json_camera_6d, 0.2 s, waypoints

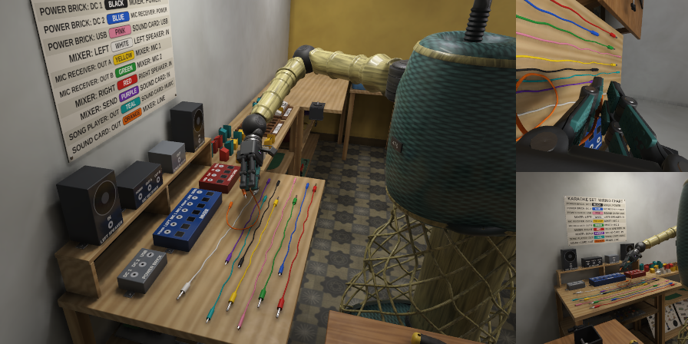R -28 40 1222, -6 86 -50, -39 -48 -78, 10. Base. Camera 762, 2 -89 -46
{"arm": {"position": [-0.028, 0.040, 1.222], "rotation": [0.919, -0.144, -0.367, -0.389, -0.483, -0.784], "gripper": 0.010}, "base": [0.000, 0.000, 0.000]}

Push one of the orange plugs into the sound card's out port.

{"arm": {"position": [-0.045, 0.010, 1.276], "rotation": [0.946, 0.003, -0.326, -0.305, -0.346, -0.887], "gripper": 0.000}, "base": [0.000, 0.000, 0.000]}
